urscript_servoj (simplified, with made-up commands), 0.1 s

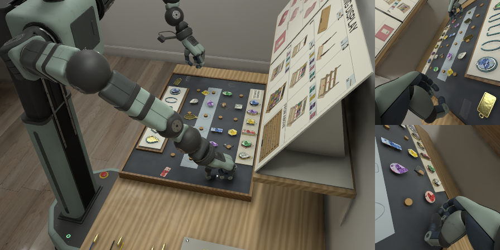R joints 110 28 24 84 5 -1 -52, 601 -219 18, -2 -2 -100, 90 43 -2, 14, tips 14 21 91, 14 58 91, 5 37 62, -9 34 55. L joints 139 67 23 135 31 22 -62, 409 247 83, 0 1 -100, -92 38 0, 7, tips 15 -25 91, 15 -54 92, 5 -36 63, -8 -34 55. Torso joints 763. Base. Camera 705 -895 805, -21 73 -65, 97 26 -3
right: servoj([1.9241, 0.4847, 0.4129, 1.4695, 0.0856, -0.0220, -0.9095])
right: rq_move(211)
right: set_thumb([0.014, 0.021, 0.091])
right: set_index([0.014, 0.058, 0.091])
right: set_middle([0.005, 0.037, 0.062])
right: set_ring([-0.009, 0.034, 0.055])
left: servoj([2.4224, 1.1656, 0.3930, 2.3617, 0.5414, 0.3906, -1.0868])
left: rq_move(231)
left: set_thumb([0.015, -0.025, 0.091])
left: set_index([0.015, -0.054, 0.092])
left: set_middle([0.005, -0.036, 0.063])
left: set_ring([-0.008, -0.034, 0.055])
set_torso([0.763])
set_base([0.000, 0.000, 0.0000])

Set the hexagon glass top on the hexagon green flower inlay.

right: servoj([1.9206, 0.4843, 0.4112, 1.4692, 0.0868, -0.0240, -0.9102])
right: rq_move(221)
right: set_thumb([0.014, 0.022, 0.090])
right: set_index([0.015, 0.054, 0.090])
right: set_middle([0.005, 0.037, 0.059])
right: set_ring([-0.009, 0.034, 0.053])
left: servoj([2.4221, 1.1642, 0.3937, 2.3615, 0.5415, 0.3903, -1.0854])
left: set_thumb([0.014, -0.025, 0.091])
left: set_index([0.014, -0.054, 0.092])
set_base([0.000, 0.000, -0.0002])
